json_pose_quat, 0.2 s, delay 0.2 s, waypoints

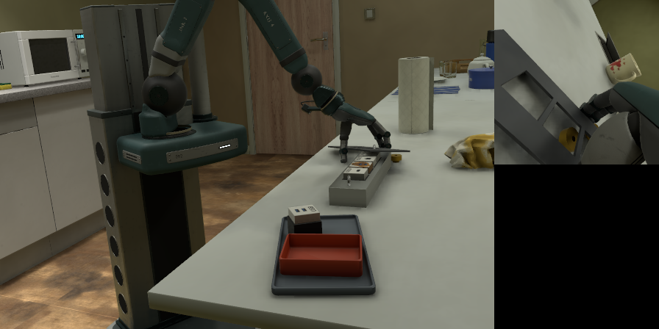R 390 368 19, 26 -3 -97, 43 90 9, 91, tips 15 -9 123, 21 98 126, 5 95 126. Base. Camera 1216 -565 318, -80 55 -24, 58 81 -8
{"arm": {"position": [0.390, 0.368, 0.019], "rotation": [0.131, 0.227, 0.965, 0.017], "gripper": 0.091, "thumb": [0.015, -0.009, 0.123], "index": [0.021, 0.098, 0.126], "middle": [0.005, 0.095, 0.126]}, "base": [0.000, 0.000, 0.000]}

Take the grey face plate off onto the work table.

{"arm": {"position": [0.391, 0.368, 0.020], "rotation": [0.131, 0.228, 0.965, 0.015], "gripper": 0.096, "thumb": [0.015, -0.014, 0.123], "index": [0.021, 0.102, 0.125], "middle": [0.005, 0.099, 0.126]}}
